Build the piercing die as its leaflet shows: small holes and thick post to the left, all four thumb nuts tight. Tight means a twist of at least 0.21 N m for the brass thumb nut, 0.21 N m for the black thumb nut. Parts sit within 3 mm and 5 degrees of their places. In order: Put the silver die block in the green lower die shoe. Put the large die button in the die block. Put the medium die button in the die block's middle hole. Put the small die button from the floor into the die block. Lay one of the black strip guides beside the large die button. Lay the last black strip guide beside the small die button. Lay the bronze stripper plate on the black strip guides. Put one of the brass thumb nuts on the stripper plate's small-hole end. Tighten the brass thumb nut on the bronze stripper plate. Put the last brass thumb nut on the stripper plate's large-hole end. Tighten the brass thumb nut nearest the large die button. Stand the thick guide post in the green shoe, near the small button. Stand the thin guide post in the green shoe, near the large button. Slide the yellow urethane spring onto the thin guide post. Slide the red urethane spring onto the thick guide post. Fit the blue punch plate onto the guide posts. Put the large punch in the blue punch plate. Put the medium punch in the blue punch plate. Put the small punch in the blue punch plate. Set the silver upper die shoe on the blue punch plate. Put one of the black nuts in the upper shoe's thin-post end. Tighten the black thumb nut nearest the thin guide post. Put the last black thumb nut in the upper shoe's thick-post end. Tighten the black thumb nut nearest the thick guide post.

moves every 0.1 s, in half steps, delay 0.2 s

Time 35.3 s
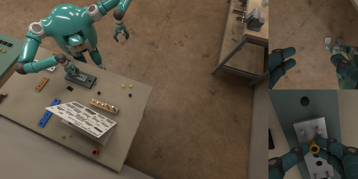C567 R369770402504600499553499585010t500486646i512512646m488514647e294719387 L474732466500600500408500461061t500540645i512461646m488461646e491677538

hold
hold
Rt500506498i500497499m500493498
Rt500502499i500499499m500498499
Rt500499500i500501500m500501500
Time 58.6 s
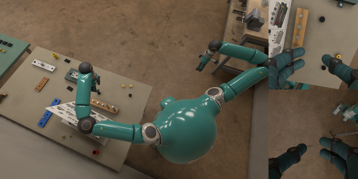C567 R625733393500600500454500411022t500480646i512519646m488519647e690674356 L436722349501600500521500598029t500524645i512478646m488477646e442680276

hold
hold
hold
L488492480500498500500
L472484459500494500500
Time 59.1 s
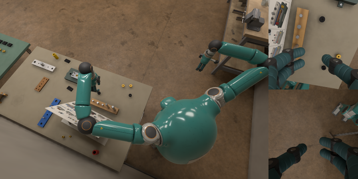C567 R625733393500600500454500411022t500480646i512519646m488519647e690674356 L436722349501600500521500598029t500524645i512478646m488477646e442680276

L456476437500492500500
L446470421500490500500
L439466413500488500500
L440466411500488500500
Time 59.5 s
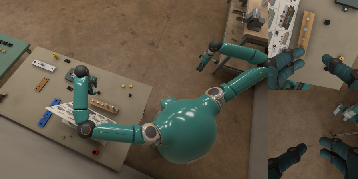C567 R625733393500600500454500411022t500480646i512519646m488519647e690674356 L431719341501600500518500598029t500524645i512478646m488477646e442679270

L441466414500490500500
L441466414500490500500
L439470413497490501500
L440474411497490501500
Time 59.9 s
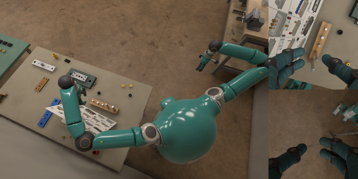C567 R625733393500600500454500411022t500480646i512519646m488519647e690674356 L418711321501600500509499600029t500524645i512478646m488477646e443678256

L438480410500488500500
L438486410499488502500
L438492410499488502500
L438498410499488502500
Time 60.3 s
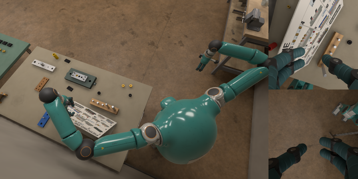C567 R625733393500600500454500411022t500480646i512519646m488519647e690674356 L404705302501600500501500600029t500524645i512478646m488477646e445677248

L436506409497488501500
L438516414497490501500
L443542428499492502500
L450570445499492502500
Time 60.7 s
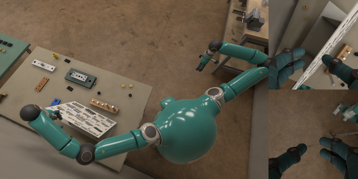C567 R625733393500600500454500411022t500480646i512519646m488519647e690674356 L391705281501600500492500600029t500524645i512478646m488477646e446678244

L464590470
L476602490
L484606501
L486608506
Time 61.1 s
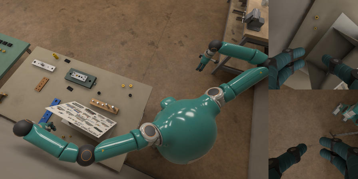C567 R625733393500600500454500411022t500480646i512519646m488519647e690674356 L380719269501600500486501599029t500524645i512478646m488477646e446680242

L487608507
L487610507
L488608505
L492606503e488520523
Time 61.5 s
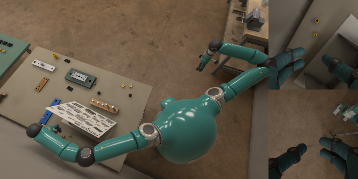C567 R625733393500600500454500411022t500480646i512519646m488519647e690674356 L377743270501600499487501599029t500524645i512478646m488477646e445683241

L495588502
L496562503
L501538498
hold
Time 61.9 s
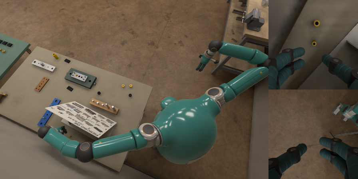C567 R625732393500600500454500411022t500480646i512519646m488519647e690674356 L375764271501600500486500599029t500524645i512478646m488477646e442688246

hold
hold
L497522501
L493544501
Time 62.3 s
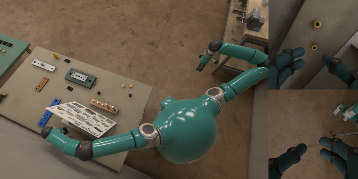C567 R625733393500600500454500411022t500480646i512519646m488519647e690674356 L375769271501600499487501599029t500524645i512478646m488477646e442690247

L495548502
L497540501
L498528499
L501518498
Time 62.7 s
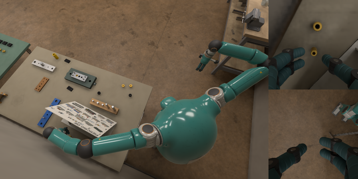C567 R625733393500600500454500411022t500480646i512519646m488519647e690674357 L374777271501600499487501599029t500524645i512478646m488477646e441693249

L500510500
hold
L500500500
hold
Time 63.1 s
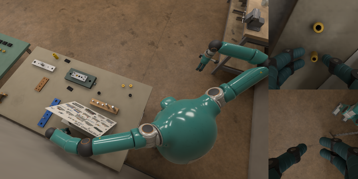C567 R625733393500600500454500411022t500480646i512519646m488519647e690674356 L374781271501600500487501599029t500524645i512478646m488477646e440696251

Lt500497500i500504500m500504500
hold
Lt500496500i500505500m500505500
Lt500496500i500505500m500505500
Li500504500m500504500
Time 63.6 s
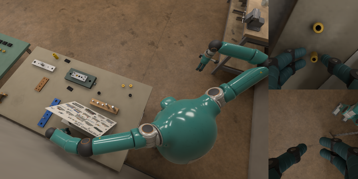C567 R625733393500600500454500411022t500480646i512519646m488519647e690674356 L374781271501600499487501599024t500521645i512480646m488480646e440696251

Lt500496500i500505500m500505500
Li500505500m500505500
Lt500496500i500505500m500505500
Lt500496500i500505500m500505500
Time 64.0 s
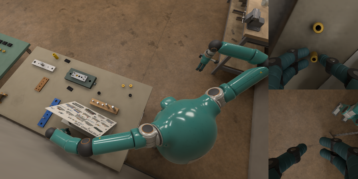C567 R625733393500600500454500411022t500480646i512519646m488519647e690674356 L374781271501600499487501599016t500518645i512485646m488485646e440696251

Lt500496501i500505500m500505500
Lt500496500i500505500m500505500
Lt500501500i500505500m500500499
Lt500498499i500501499m500502499
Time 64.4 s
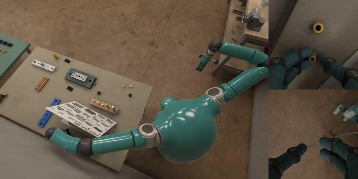C567 R625733393500600500454500411022t500480646i512519646m488519647e690674357 L374781271501600499487501599006t500514646i512491647m488490647e440696251

Lt500495498i500502498m500504498
Lt500493498
Li500502499
Li500503499
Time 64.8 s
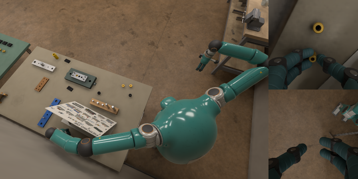C567 R625733393500600500454500411022t500480646i512519646m488519647e690674357 L374781271501600499487501599004t500513645i512492646m488491646e440696251

Lm500504499
hold
L500498500
L500492500
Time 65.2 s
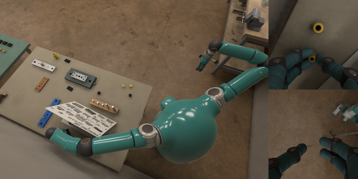C567 R625733393500600500454500411022t500480646i512519646m488519647e690674356 L374781271501600499487501599003t500512645i512492646m488491646e440696251

L500482500
L500466500
L500448500
L504424500500502500500
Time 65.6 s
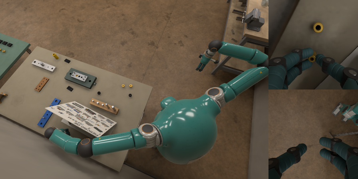C567 R625733393500600500454500411022t500480646i512519646m488519647e690674356 L374778271500600499487501599003t500512645i512492646m488491647e440695250

L510402503500506500500
L512394504500510500500
L514394507501512498500t500495498i500504499m500505498
L516394508499512497500
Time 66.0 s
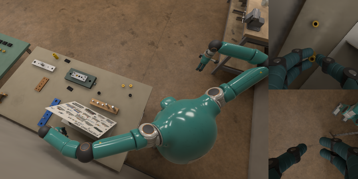C567 R625733393500600500454500411022t500480646i512519646m488519647e690674356 L375760271500600500490500599003t500512645i512492646m488491647e443688245

L517394506498512499500t500494497i500505498m500506497
L515394506500512500500
L515394506500512500500t500493498i500505498m500506498
L517396511500514500500t500493498
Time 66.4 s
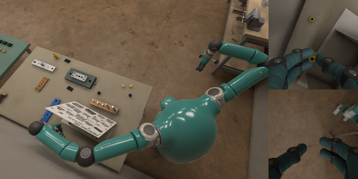C567 R625733393500600500454500411022t500480646i512519646m488519647e690674357 L378737273500600499499501600002t500512645i512492646m488492646e445682241

L520398519498516499500
L526410536498522499500
L534424556498528499500
L541448577498532499500
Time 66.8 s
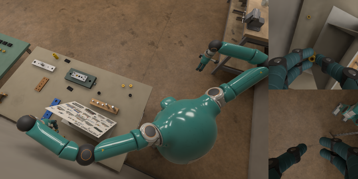C567 R625733393500600500454500411022t500480646i512519646m488519647e690674357 L383714276500600500510500599002t500511645i512493646m488492647e446679243

L545472593498534499500
L545492597498534499500t500495498m500505498e497492537
L545502597498534499500t500496498i500504499m500504498
L545514597500534500500
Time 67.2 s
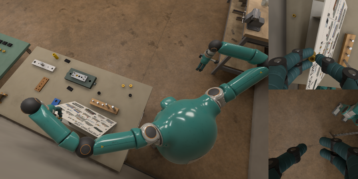C567 R625733393500600500454500411022t500480646i512519646m488519647e690674357 L392704293500600498534501594002t500511645i512493646m488492647e444677251

L541524595500534500500
L539540592500532500500
L539550587499530502500
L538560580500530500500
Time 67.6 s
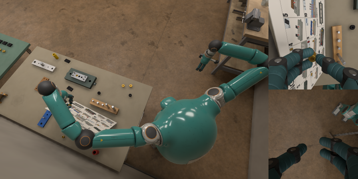C567 R625733393500600500454500411022t500480646i512519646m488519647e690674356 L401708314499600497557503582003t500512645i512493647m488492646e443677259

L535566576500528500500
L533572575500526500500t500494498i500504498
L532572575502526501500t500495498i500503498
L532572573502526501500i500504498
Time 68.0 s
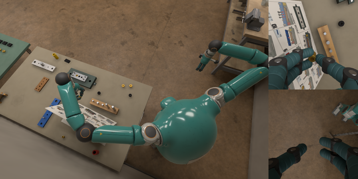C567 R625733393500600500454500411022t500480646i512519646m488519647e690674356 L408720330498600497572504569003t500512645i512493647m488492646e442680268

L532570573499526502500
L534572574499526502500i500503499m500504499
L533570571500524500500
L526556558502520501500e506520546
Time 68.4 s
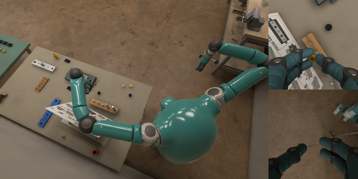C567 R625733393500600500454500411022t500480646i512519646m488519647e690674356 L416738348497600497586505551002t500512645i512493646m488492646e441686278

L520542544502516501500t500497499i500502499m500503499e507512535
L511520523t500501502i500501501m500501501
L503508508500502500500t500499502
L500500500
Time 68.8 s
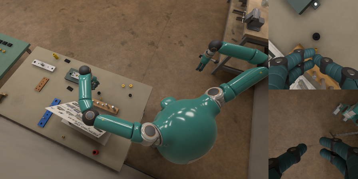C567 R625733393500600500454500411022t500480646i512519646m488519647e690674356 L421749360496600497592505539000t500507643i512495645m488496645e442691289

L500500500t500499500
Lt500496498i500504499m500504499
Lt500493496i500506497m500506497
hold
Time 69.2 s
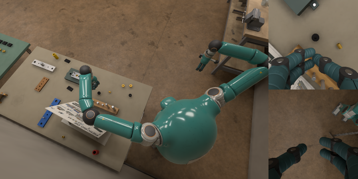C567 R625733393500600500454500411022t500480646i512519646m488519647e690674356 L421749360496600497592505539000t500507645i512495647m488496647e442691290

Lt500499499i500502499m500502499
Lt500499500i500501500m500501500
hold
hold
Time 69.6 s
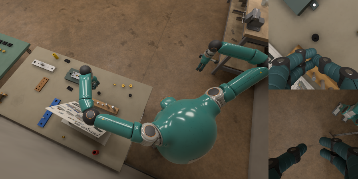C567 R625733393500600500454500411022t500480646i512519646m488519647e690674356 L421749360496600497592505539000t500506644i512497646m488497646e442691290

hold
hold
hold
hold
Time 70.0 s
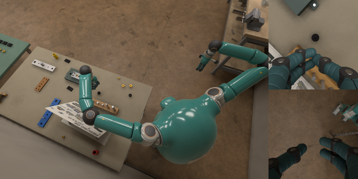C567 R625733393500600500454500411022t500480646i512519646m488519647e690674356 L421749360496600497592505539000t500506645i512497646m488497646e442691290

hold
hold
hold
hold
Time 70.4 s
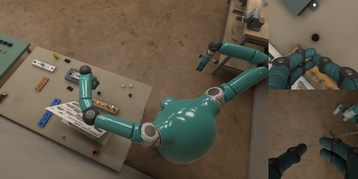C567 R625733393500600500454500411022t500480646i512519646m488519647e690674356 L421749360496600497592505539000t500506645i512497646m488497646e442691290

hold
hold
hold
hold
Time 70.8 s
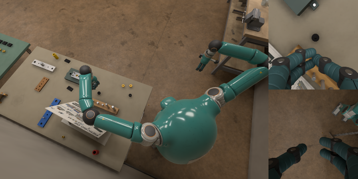C567 R625733393500600500454500411022t500480646i512519646m488519647e690674356 L421749360496600497592505539000t500506645i512497646m488497646e442691290

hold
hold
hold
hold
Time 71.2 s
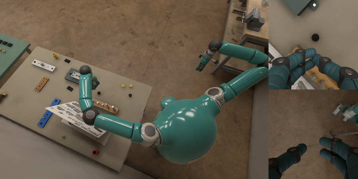C567 R625733393500600500454500411022t500480646i512519646m488519647e690674356 L421749360496600497592505539000t500506645i512497646m488497646e442691290

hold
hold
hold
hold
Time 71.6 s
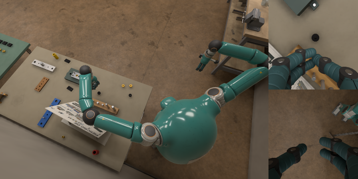C567 R625733393500600500454500411022t500480646i512519646m488519647e690674356 L421749360496600497592505539000t500506645i512497646m488497646e442691290

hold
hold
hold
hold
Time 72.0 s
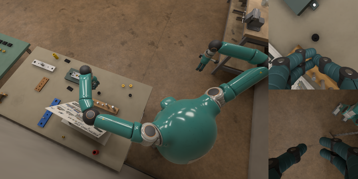C567 R625733393500600500454500411022t500480646i512519646m488519647e690674356 L421749360496600497592505539000t500506645i512497646m488497646e442691290

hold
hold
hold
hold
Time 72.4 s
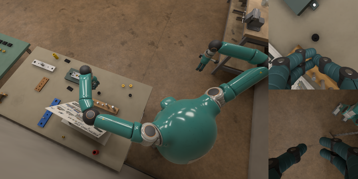C567 R625733393500600500454500411022t500480646i512519646m488519647e690674356 L421749360496600497592505539000t500506645i512497646m488497646e442691290

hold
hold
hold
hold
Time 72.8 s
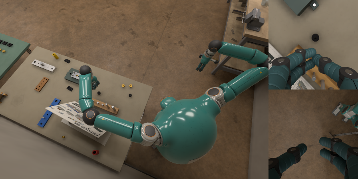C567 R625733393500600500454500411022t500480646i512519646m488519647e690674356 L421749360496600497592505539000t500506645i512497646m488497646e442691290

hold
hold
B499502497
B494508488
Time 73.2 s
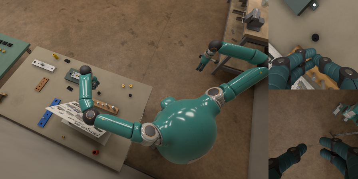C567 R625733393500600500454500411022t500480646i512519646m488519647e690674356 L421749360496600497592505539000t500506645i512497646m488497646e442691290

B487516475
B482524464
B479528459
B480527459
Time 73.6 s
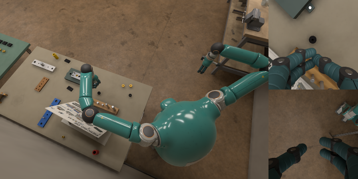C567 R628733385500600499449499414022t500480646i512519646m488519647e691674348 L423749364496600497594505534000t500506645i512497646m488497646e441691291

B483522466
B489514478
B496506491
hold
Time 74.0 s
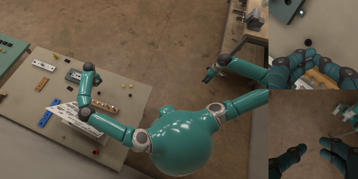C567 R632732366500600500440500420022t500480646i512519646m488519647e691674321 L426749367496600498597505523000t500506645i512497646m488497646e436691294

hold
hold
hold
hold
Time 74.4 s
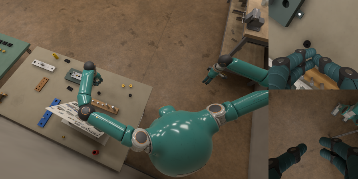C567 R633733366500600500439500420022t500480646i512519646m488519647e691674318 L427749369495600498597505522000t500506645i512497646m488497646e435691295

hold
hold
L490488484
L477472466t500504500i500496500m500496500
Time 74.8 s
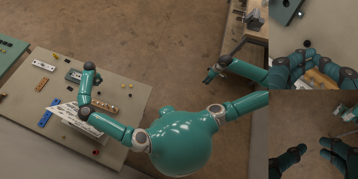C567 R633733365500600500439500420022t500480646i512519646m488519647e691674318 L427749368495600498597505522000t500506645i512497646m488497646e435691295

L462456446t500512501i500486501m500486501
L454448433t500517501i500485500m500485500
L449444428501500498500i500484500m500484500
L450442426
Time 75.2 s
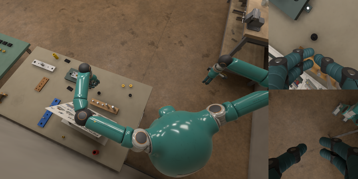C567 R633733365500600500439500420022t500480646i512519646m488519647e691674318 L422744361495600498597505522000t500510645i512493646m488494646e433689288

L450442426
L449442428m500497500
L449442428
L451444428i500499500
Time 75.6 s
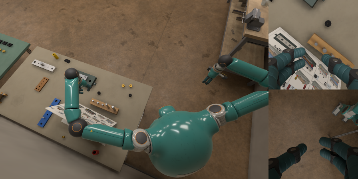C567 R633733365500600500439500420022t500480646i512519646m488519647e691674318 L410729343496600499597504522028t500523646i512478646m488478646e430684274

L449444428499500497500
L450444426
L446450423
L445456422
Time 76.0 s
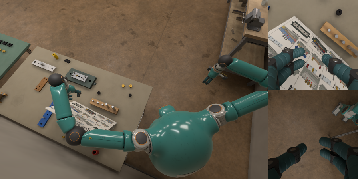C567 R633733365500600500439500420022t500480646i512519646m488519647e691674318 L399717327498600499598502522029t500524646i512477646m488477646e429680264

L444466418
L443476415500500500500
L439486414
L439496414
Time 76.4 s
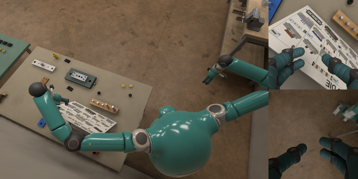C567 R633733365500600500439500420022t500480646i512519646m488519647e691674318 L386708309498600499598502522029t500524646i512477646m488477646e430678257

L441508415498500499500
L442522417
L447544429
L455568444
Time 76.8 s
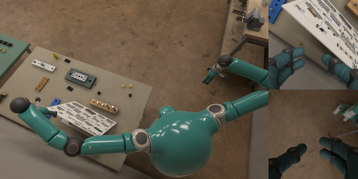C567 R633733365500600500439500420022t500480646i512519646m488519647e691674318 L373708290499600499598501522029t500524646i512477646m488477646e430678252

L464586460500500500500
L474596475
L480600483
L483602486
